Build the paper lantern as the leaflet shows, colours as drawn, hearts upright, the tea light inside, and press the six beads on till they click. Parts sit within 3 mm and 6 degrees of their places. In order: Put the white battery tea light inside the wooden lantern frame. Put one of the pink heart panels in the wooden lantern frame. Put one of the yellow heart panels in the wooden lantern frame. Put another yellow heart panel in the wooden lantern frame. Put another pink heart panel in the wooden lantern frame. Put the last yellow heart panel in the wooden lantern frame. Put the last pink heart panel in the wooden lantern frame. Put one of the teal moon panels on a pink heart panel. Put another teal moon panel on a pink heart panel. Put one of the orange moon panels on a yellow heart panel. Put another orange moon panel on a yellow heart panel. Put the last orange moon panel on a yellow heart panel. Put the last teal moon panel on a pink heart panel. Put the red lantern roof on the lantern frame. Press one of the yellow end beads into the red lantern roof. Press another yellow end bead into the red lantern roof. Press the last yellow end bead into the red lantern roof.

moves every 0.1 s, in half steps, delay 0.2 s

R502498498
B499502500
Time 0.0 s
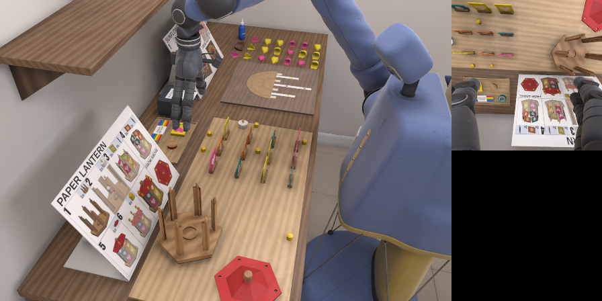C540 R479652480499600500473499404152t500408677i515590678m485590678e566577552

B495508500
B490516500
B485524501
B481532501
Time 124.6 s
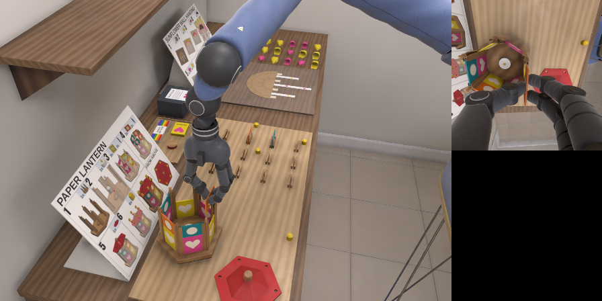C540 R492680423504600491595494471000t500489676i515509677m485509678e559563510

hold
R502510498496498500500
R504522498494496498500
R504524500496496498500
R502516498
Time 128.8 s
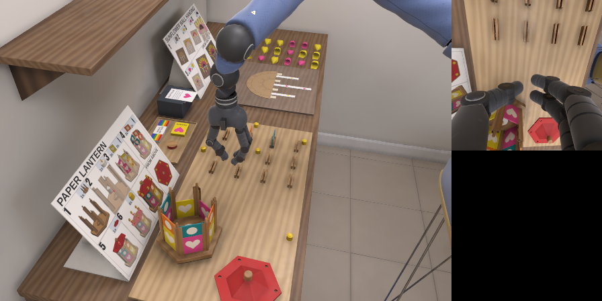C540 R508691478507600496596492473011t500483676i515516678m485516678e581564546

R537524622e560516563
R535524620504498500500
R535522620
R537524622
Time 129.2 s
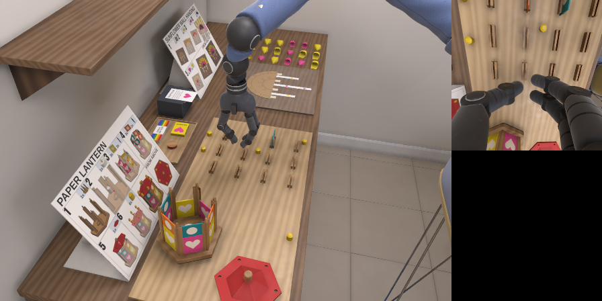C540 R516697506507600497596493474011t500483676i515516678m485516678e596567561

R537524622e566544560
R535530614e557550553
R532538602
R524544575
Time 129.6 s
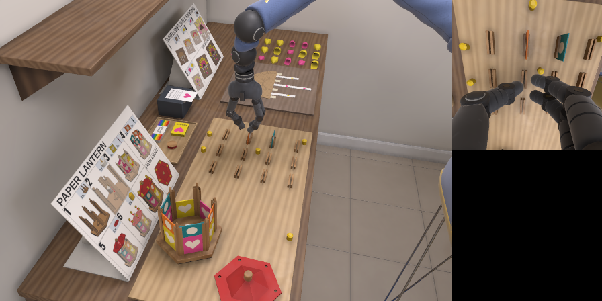C540 R523703532507600497596493474011t500483676i515516678m485516678e610575574

R514546535
R502534508
R500514498502500500500
hold
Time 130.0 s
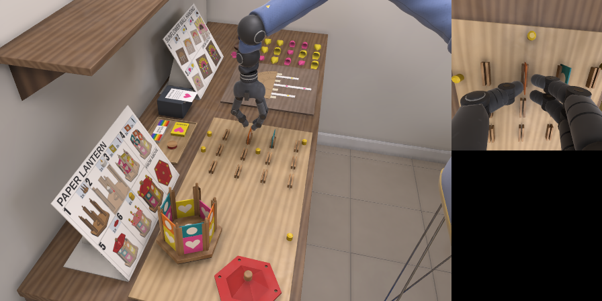C540 R526713543507600497596493474011t500483676i515516678m485516678e614581578

hold
hold
hold
R502496496
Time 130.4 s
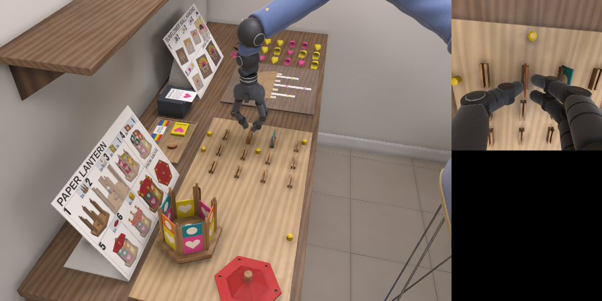C540 R526713543507600498596493474011t500483676i515516678m485516678e614581578

hold
hold
hold
R500510498
R500524498500498500500e492530502
